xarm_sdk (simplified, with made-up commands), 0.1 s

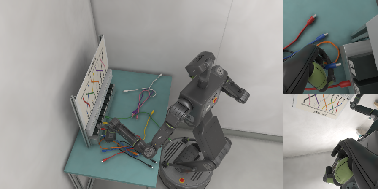R 199 -233 318, 16 11 98, 32 94 -15, 17, tips 17 24 107, 17 69 108, 6 44 74, -10 40 66, -21 39 59. L 451 511 45, 66 -20 -72, 49 -61 62, 2, tips 16 -35 106, 18 -57 109, 7 -46 61, -10 -44 55, -22 -42 50. Base. Camera -436 1106 1746, 42 -48 -77, -76 -64 -2
right.set_servo_cartesian([199.0, -232.9, 317.9, -8.8, 6.6, -19.6])
right.set_gripper_position(152)
right.move_thumb(17.0, 24.3, 106.8)
right.move_index(17.1, 69.3, 108.0)
right.move_middle(6.3, 43.7, 73.9)
right.move_ring(-9.8, 40.3, 66.0)
right.move_little(-21.1, 39.2, 59.4)
left.set_servo_cartesian([451.4, 511.4, 45.3, 139.2, -17.7, 53.6])
left.set_gripper_position(15)
left.move_thumb(16.1, -34.7, 105.7)
left.move_index(18.2, -57.2, 109.2)
left.move_middle(6.6, -45.7, 61.2)
left.move_ring(-10.4, -43.7, 54.8)
left.move_little(-22.5, -42.4, 49.8)
base.move(0.0, 0.0, 0.0)

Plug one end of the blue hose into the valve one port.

right.set_servo_cartesian([199.1, -232.8, 317.9, -8.8, 6.6, -19.6])
right.set_gripper_position(155)
right.move_thumb(17.0, 23.8, 106.7)
right.move_index(17.1, 69.9, 108.0)
right.move_middle(6.3, 43.7, 73.8)
right.move_ring(-9.9, 40.3, 66.1)
right.move_little(-20.9, 39.0, 59.5)
left.set_servo_cartesian([449.3, 510.0, 45.7, 139.0, -18.6, 54.2])
left.set_gripper_position(0)
left.move_thumb(19.6, -48.1, 99.5)
left.move_index(21.4, -42.1, 100.1)
left.move_middle(6.6, -45.3, 61.5)
left.move_ring(-9.9, -43.5, 55.0)
left.move_little(-22.5, -42.4, 49.6)
base.move(-0.1, -0.1, 0.0)
